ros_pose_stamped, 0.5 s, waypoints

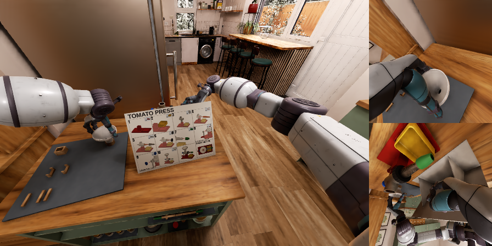R 796 -89 228, -29 92 26, -47 10 -88, 0, tips 44 96 117, 40 136 150, 8 50 80. L 766 346 106, 0 0 -100, -40 -91 0, 115, tips 21 12 152, 30 -124 155, 6 -122 155. Base. Head -10 41. Camera 215 -14 593, 75 -13 -65, -17 -99 0
right_pose: {position: {x: 0.7962, y: -0.0889, z: 0.2278}, orientation: {x: -0.607, y: 0.040, z: 0.287, w: 0.740}}
right_gripper: {position: 0.0000}
right_thumb: {thumb_x: 0.0440, thumb_y: 0.0958, thumb_z: 0.1167}
right_index: {index_x: 0.0397, index_y: 0.1360, index_z: 0.1500}
right_middle: {middle_x: 0.0075, middle_y: 0.0502, middle_z: 0.0800}
left_pose: {position: {x: 0.7659, y: 0.3461, z: 0.1062}, orientation: {x: -0.978, y: 0.207, z: 0.001, w: 0.000}}
left_gripper: {position: 0.1148}
left_thumb: {thumb_x: 0.0212, thumb_y: 0.0123, thumb_z: 0.1523}
left_index: {index_x: 0.0302, index_y: -0.1239, index_z: 0.1549}
left_middle: {middle_x: 0.0058, middle_y: -0.1219, middle_z: 0.1547}
base: {forward: 0.0000, left: 0.0000, turn_left: 0.000}
head: {pan: -0.167, tilt: 0.714}

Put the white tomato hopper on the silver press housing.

right_pose: {position: {x: 0.7966, y: -0.0892, z: 0.2284}, orientation: {x: -0.607, y: 0.040, z: 0.288, w: 0.739}}
right_thumb: {thumb_x: 0.0439, thumb_y: 0.0958, thumb_z: 0.1167}
right_index: {index_x: 0.0391, index_y: 0.1352, index_z: 0.1499}
right_middle: {middle_x: 0.0075, middle_y: 0.0503, middle_z: 0.0800}
left_pose: {position: {x: 0.7659, y: 0.3461, z: 0.1362}, orientation: {x: -0.978, y: 0.207, z: -0.003, w: -0.001}}
left_gripper: {position: 0.1001}
left_thumb: {thumb_x: 0.0213, thumb_y: -0.0027, thumb_z: 0.1563}
left_index: {index_x: 0.0298, index_y: -0.1143, index_z: 0.1568}
left_middle: {middle_x: 0.0060, middle_y: -0.1192, middle_z: 0.1546}
base: {forward: 0.0002, left: -0.0001, turn_left: 0.000}
